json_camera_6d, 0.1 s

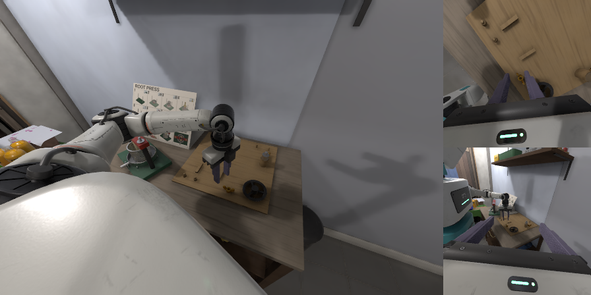R 424 147 47, -55 -40 73, 83 -32 46, 128. L 0 109 571, -1 72 70, 71 -49 51, 41. Base. Head 43 41. Camera 551, 0 -75 -66
{"right": {"position": [0.424, 0.147, 0.047], "rotation": [-0.050, -0.862, -0.504, 0.832, -0.315, 0.457], "gripper": 0.128}, "left": {"position": [0.000, 0.109, 0.571], "rotation": [-0.704, -0.499, 0.505, 0.710, -0.485, 0.510], "gripper": 0.041}, "base": [0.000, 0.000, 0.000], "head": [0.752, 0.721]}

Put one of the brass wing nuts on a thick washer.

{"right": {"position": [0.423, 0.147, 0.046], "rotation": [-0.050, -0.862, -0.505, 0.831, -0.316, 0.457], "gripper": 0.128}, "left": {"position": [0.024, 0.130, 0.572], "rotation": [-0.714, -0.469, 0.520, 0.700, -0.471, 0.536], "gripper": 0.041}, "base": [0.000, 0.000, 0.000], "head": [0.750, 0.721]}
